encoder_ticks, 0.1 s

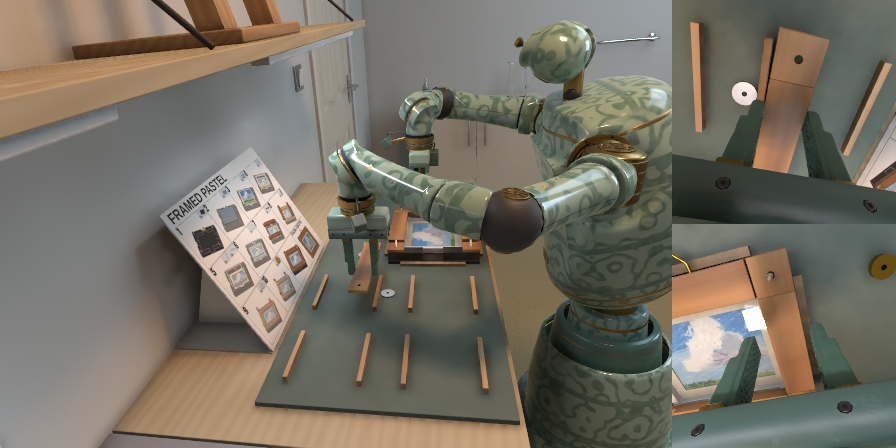R joints 114 17 -85 102 -119 117 47, 468 -17 93, 1 2 -100, 0 -100 -2, 45. L joints 110 54 -84 90 136 -124 -13, 567 334 75, -1 -1 -100, 100 -3 -1, 35. Torso joints 191. Base. Camera 414 1149 531, 22 -89 -40, -98 -19 -10
3349,2239,1085,3212,689,3375,2585,45,3294,2666,1094,3071,3594,641,1901,35,191,0,0,2048

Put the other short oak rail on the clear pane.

3349,2239,1085,3212,689,3374,2585,45,3310,2666,1113,3116,3643,592,1814,26,191,0,0,2048
